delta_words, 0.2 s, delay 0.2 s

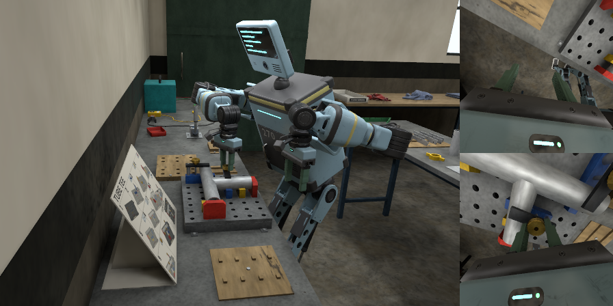R 7 505 1300, 0 100 0, -68 0 73, 32. L 217 434 1003, 0 100 0, -41 0 91, 69. Base. Camera 649, 1 33 95, 100 -4 0

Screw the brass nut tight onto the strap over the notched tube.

R right 0 cw 13 close 10 L right 0 B500500500
